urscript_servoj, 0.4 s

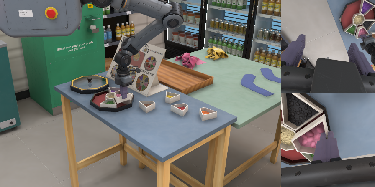R joints 23 73 -79 119 -44 -39 -5, 204 -335 934, 1 0 -100, -84 -54 -1, 2. L joints 129 -2 -109 116 -55 26 -151, 314 -63 1288, 0 0 -100, 0 -100 0, 94. Torso joints 655. Base. Camera -1350 -278 1674, 90 -9 -42, -10 -100 0
servoj([0.4041, 1.2697, -1.3843, 2.0799, -0.7712, -0.6737, -0.0896]) # right
rq_move(248) # right
servoj([2.2445, -0.0365, -1.9053, 2.0182, -0.9513, 0.4576, -2.6271]) # left
rq_move(0) # left
set_torso([0.655])
set_base([0.000, 0.000, 0.0000])

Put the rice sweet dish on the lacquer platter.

servoj([0.3924, 1.2233, -1.3906, 2.0153, -0.7388, -0.6719, -0.1245]) # right
rq_move(254) # right
set_base([0.000, 0.000, -0.0001])
